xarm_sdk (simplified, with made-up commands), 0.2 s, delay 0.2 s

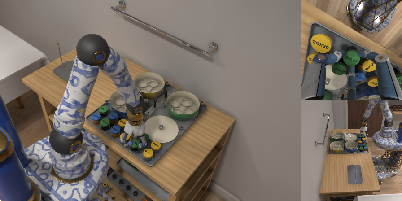R 336 -81 46, 0 0 -100, 2 100 0, 38, tips 0 -27 146, 23 13 146, -24 14 146. Base. Camera -269 -582 1121, 57 41 -71, 62 -78 5
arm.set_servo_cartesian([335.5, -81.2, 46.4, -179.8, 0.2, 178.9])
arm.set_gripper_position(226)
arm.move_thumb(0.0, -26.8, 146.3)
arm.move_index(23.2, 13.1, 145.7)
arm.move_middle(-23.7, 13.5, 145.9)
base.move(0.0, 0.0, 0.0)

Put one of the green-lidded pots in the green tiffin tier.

arm.set_servo_cartesian([342.2, -80.4, 107.4, -180.0, -0.2, 179.0])
arm.set_gripper_position(137)
arm.move_thumb(0.0, -16.1, 142.0)
arm.move_index(10.0, 6.0, 140.3)
arm.move_middle(-9.2, 5.3, 140.3)
base.move(0.1, -0.2, 0.0)
